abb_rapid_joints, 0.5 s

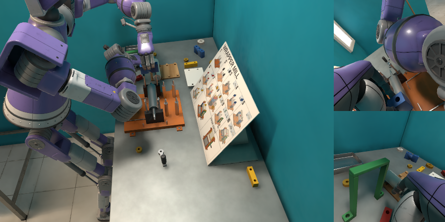R joints 67 0 -91 107 15 -75 80, 278 238 67, -16 26 -95, 86 51 -1, 72, tips 15 -12 123, 16 106 124, 6 44 74, -10 40 66. L joints 94 61 -78 129 95 -57 -25, 354 89 197, 2 -1 -100, -3 100 -1, 14, tips 16 -28 125, 22 -57 126, 5 -57 125, -12 -58 121. Torso joints 467. Base. Camera 408 -871 878, 1 70 -71, 99 -9 -7
T_ROB_R: MoveAbsJ [66.6,-0.2,-91.5,106.8,15.3,-74.7,79.7], vmax, fine, tool0;
T_ROB_R: g_MoveTo 72.1;
T_ROB_R: Set_thumb [14.8,-12.4,122.8];
T_ROB_R: Set_index [15.5,105.9,123.7];
T_ROB_R: Set_middle [6.0,43.6,74.3];
T_ROB_R: Set_ring [-10.2,39.9,66.2];
T_ROB_L: MoveAbsJ [93.5,60.5,-78.4,128.9,94.6,-56.9,-25.4], vmax, fine, tool0;
T_ROB_L: g_MoveTo 13.9;
T_ROB_L: Set_thumb [16.0,-28.2,124.6];
T_ROB_L: Set_index [22.1,-56.8,125.7];
T_ROB_L: Set_middle [4.8,-57.4,125.3];
T_ROB_L: Set_ring [-11.7,-57.8,120.8];
Set_torso [467.2];
Set_base [0.0,0.0,0.0];

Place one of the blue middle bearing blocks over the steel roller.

T_ROB_R: Set_thumb [14.9,-11.7,122.6];
T_ROB_R: Set_index [15.5,105.9,123.4];
T_ROB_R: Set_middle [6.0,43.5,74.2];
T_ROB_R: Set_ring [-9.8,39.6,66.8];
T_ROB_L: MoveAbsJ [92.5,60.5,-78.9,128.7,93.4,-56.2,-25.8], vmax, fine, tool0;
T_ROB_L: g_MoveTo 0.5;
T_ROB_L: Set_thumb [19.3,-62.6,110.4];
T_ROB_L: Set_index [19.8,-36.0,115.6];
T_ROB_L: Set_middle [4.8,-48.0,120.9];
T_ROB_L: Set_ring [-11.4,-55.3,120.1];
Set_base [0.0,0.1,0.0];
